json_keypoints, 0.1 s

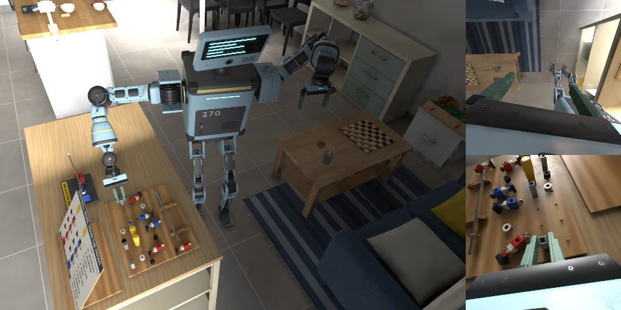R 343 -548 42, 71 15 -69, 21 -98 0, 20. L 334 367 513, 0 0 -100, 0 -100 0, 110. Base. Camera 1423 -359 1403, -67 23 -71, 25 97 8
{"right": {"points": [257.9, -566.1, 124.8, 339.0, -528.3, 42.4, 347.5, -567.5, 42.4]}, "left": {"points": [334.0, 366.7, 633.0, 333.8, 301.6, 513.0, 333.7, 431.6, 513.0]}, "base": [0.0, 0.0, 0.000]}

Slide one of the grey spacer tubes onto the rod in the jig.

{"right": {"points": [258.0, -566.1, 125.0, 341.3, -538.1, 42.6, 345.5, -557.6, 42.6]}, "base": [0.0, 0.2, 0.000]}
